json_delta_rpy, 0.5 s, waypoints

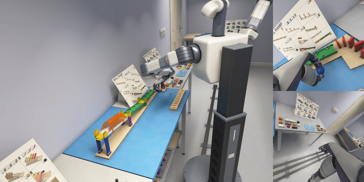R 409 -472 334, 0 0 -100, 100 0 0, 96, tips 15 -12 123, 21 106 124, 4 106 125, -13 107 122, -28 104 102. L 564 184 66, 1 0 -100, -57 -82 0, 25, tips 15 -26 124, 24 -66 125, 7 -66 125, -10 -41 56, -22 -41 51. Base. Camera -959 860 842, 87 -26 -42, -33 -94 -9

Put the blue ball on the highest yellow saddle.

{"right": {"position": {"x": -0.1, "y": -0.3, "z": -0.1}, "rotation": {"roll": -0.1, "pitch": 0.0, "yaw": 0.0}}, "left": {"position": {"x": -92.3, "y": 105.0, "z": 44.5}, "rotation": {"roll": 0.0, "pitch": 0.6, "yaw": 13.8}, "grip": 0.11, "thumb": {"thumb_x": 1.5, "thumb_y": -13.7, "thumb_z": -3.4}, "index": {"index_x": -1.2, "index_y": 7.7, "index_z": -1.9}, "middle": {"middle_x": -0.3, "middle_y": 7.7, "middle_z": -2.8}, "ring": {"ring_x": -0.1, "ring_y": -1.1, "ring_z": -0.5}, "little": {"little_x": 0.4, "little_y": -0.1, "little_z": -0.4}}}
